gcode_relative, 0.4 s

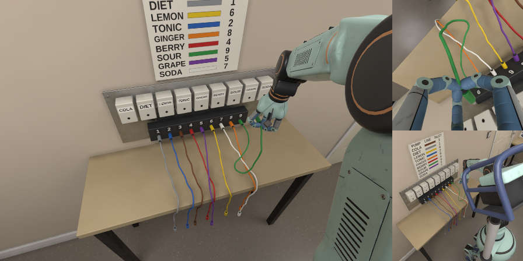R 458 -179 1058, 16 1 -99, 94 31 16, 0, tips 0 -1 132, 10 8 131, -9 4 131. Base. Camera 52 187 1515, 69 -20 -69, -28 -96 0

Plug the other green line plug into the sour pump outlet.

G91 G1 X87.4 Y10.8 Z-17.3 A-1.7 B-0.3 C6.8 S15.3
M100 (thumb) 0.0 1.0 -1.0
M100 (index) -0.1 0.0 -1.0
M100 (middle) 1.0 -1.0 -1.0
